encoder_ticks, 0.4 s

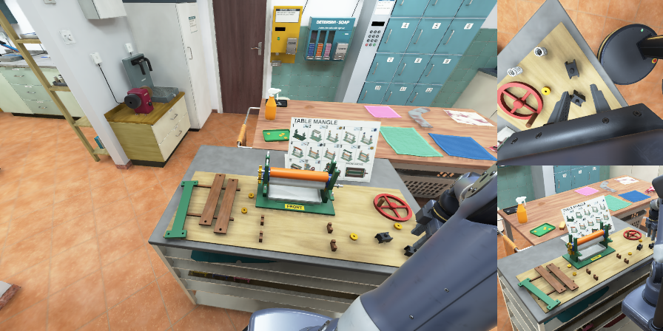R joints 44 31 86 1 64 -114, 382 -312 109, 0 1 -100, -94 35 0, 40. Torso joints 488. Base. Camera 24 164 662, 75 10 -66, 14 -99 0
2553,2403,3022,2056,2771,747,40,488,0,0,2048

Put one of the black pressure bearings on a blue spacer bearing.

2586,2451,2983,2052,2757,733,40,488,0,0,2048
